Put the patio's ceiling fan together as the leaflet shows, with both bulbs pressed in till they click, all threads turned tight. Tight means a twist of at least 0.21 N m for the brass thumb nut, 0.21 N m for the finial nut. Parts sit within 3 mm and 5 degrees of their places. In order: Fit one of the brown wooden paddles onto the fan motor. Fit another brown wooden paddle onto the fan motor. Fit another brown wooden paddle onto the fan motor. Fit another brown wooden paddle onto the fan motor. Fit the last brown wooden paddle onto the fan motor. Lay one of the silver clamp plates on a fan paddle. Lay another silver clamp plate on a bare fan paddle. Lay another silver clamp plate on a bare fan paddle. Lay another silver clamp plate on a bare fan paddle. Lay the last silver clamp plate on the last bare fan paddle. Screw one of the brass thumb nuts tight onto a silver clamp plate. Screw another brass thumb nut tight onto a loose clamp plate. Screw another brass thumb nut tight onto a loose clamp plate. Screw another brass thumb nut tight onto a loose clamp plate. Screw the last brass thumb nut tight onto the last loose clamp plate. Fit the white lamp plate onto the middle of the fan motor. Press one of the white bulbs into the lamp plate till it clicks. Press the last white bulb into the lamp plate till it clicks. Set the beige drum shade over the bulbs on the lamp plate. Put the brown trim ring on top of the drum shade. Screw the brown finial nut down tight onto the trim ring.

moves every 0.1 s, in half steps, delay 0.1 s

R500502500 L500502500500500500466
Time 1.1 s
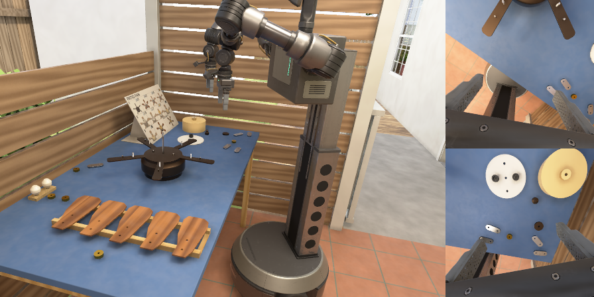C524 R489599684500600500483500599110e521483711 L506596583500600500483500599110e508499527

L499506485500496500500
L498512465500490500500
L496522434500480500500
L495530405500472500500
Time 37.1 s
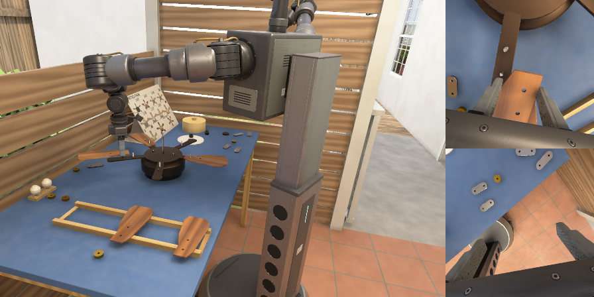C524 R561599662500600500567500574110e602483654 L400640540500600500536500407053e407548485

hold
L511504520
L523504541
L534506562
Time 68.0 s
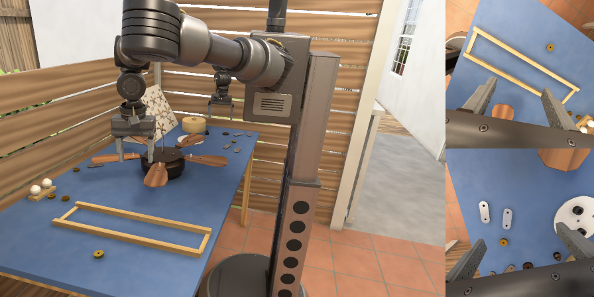C524 R506630646500600500401500510110e552535676 L442601440500600500400500496070e466512388

hold
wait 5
R510522503500506500460
R519546506500516500460
R531576510500526500460
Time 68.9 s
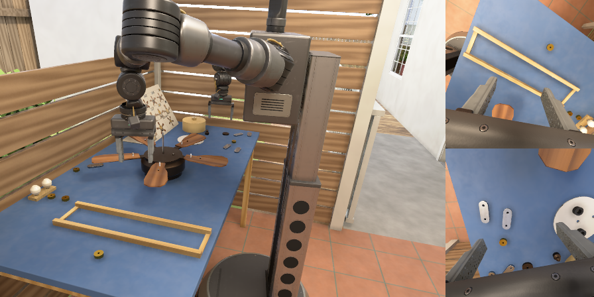C524 R506631647500600500401500511110e552536676 L442601440500600500400500496070e466512388

R539594514500532500460
R546608516500538500469
R548612517500538500500
R539604514500532500500
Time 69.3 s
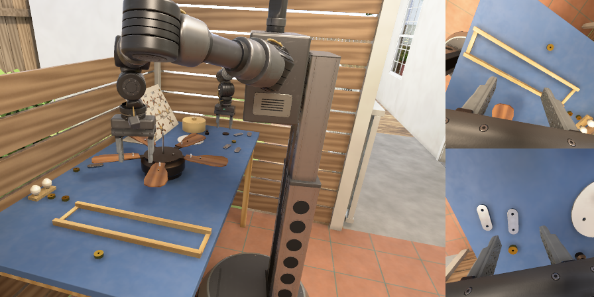C524 R513647649500600500405500530054e552539676 L442601440500600500400500496070e466512388

R527590510501522502500
R512572504
R504556501
R499532498
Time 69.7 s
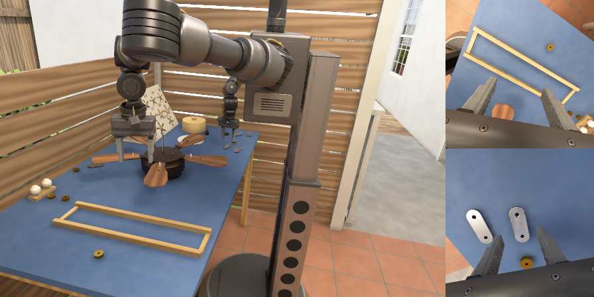C524 R519665651500600500411500546052e549546676 L442601440500600500400500496070e466512388

R499514498500500500500
hold
hold
R497510499
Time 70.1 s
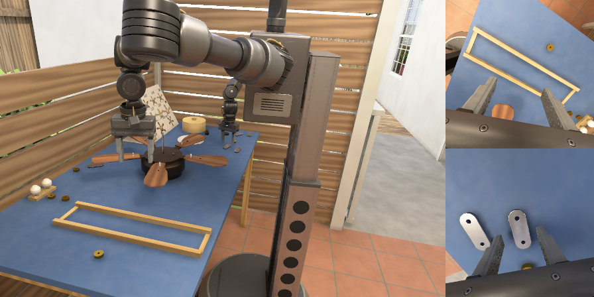C524 R519669651500600500411500546052e547549675 L442601440500600500400500496070e466512388

R496520499
R497526499
R499524498498500501463
R500516500
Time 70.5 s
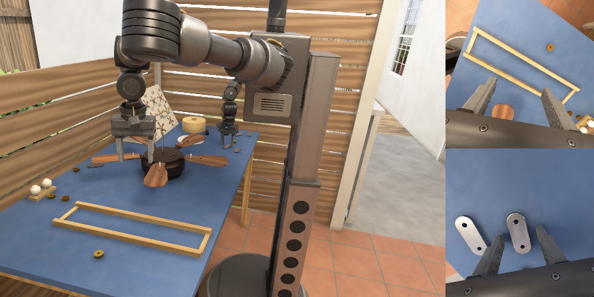C524 R518672651500600500411500546052e546551675 L442601440500600500400500496070e466512388

hold
hold
hold
hold
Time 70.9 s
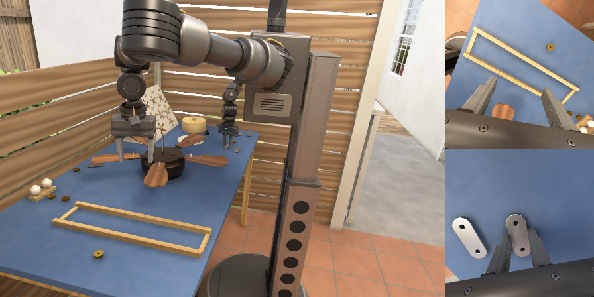C524 R519674651500600500411500546026e546552675 L442601440500600500400500496070e466512388

R500498500
R500478500
R498454494
R484438472500498500500
R469436441500494500500
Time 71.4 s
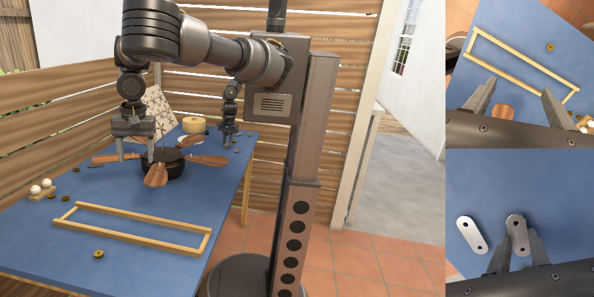C524 R518670651500600500411500546026e547549675 L442601440500600500400500496070e466512388

R451442413499488498500
R443452397499486498500
R436456389500486500500e414550483
R436458387500486500500e390552474
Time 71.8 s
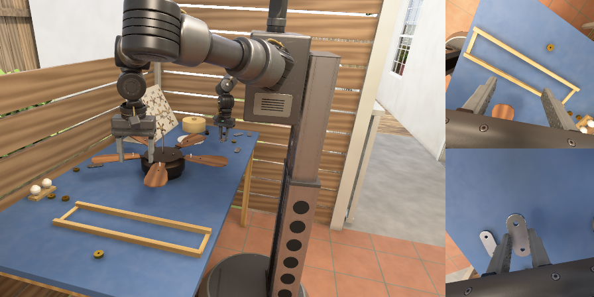C524 R511658636500600499409500540026e542551675 L442601440500600500400500496070e466512388

R436458389500484500500
R438460386499484498500e349538448
R437458384500486500500e327512433
R436460387502486499500e308478416
